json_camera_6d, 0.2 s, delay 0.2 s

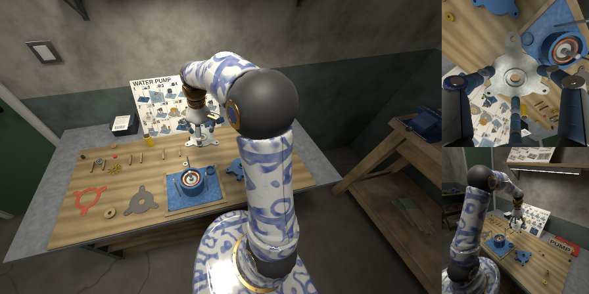R -81 -50 696, -1 62 78, -86 40 -32, 76, tips 0 -47 146, 43 24 147, -36 21 146. Base. Camera 704, 0 -64 -77
{"arm": {"position": [-0.081, -0.050, 0.696], "rotation": [0.516, 0.672, -0.532, -0.857, 0.401, -0.325], "gripper": 0.076, "thumb": [0.000, -0.047, 0.146], "index": [0.043, 0.024, 0.147], "middle": [-0.036, 0.021, 0.146]}, "base": [0.000, 0.000, 0.000]}

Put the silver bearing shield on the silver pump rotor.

{"arm": {"position": [-0.106, 0.010, 0.624], "rotation": [0.655, 0.591, -0.471, -0.756, 0.504, -0.418], "gripper": 0.062, "thumb": [0.000, -0.024, 0.141], "index": [0.014, 0.008, 0.138], "middle": [-0.007, 0.005, 0.135]}, "base": [0.000, 0.000, 0.000]}
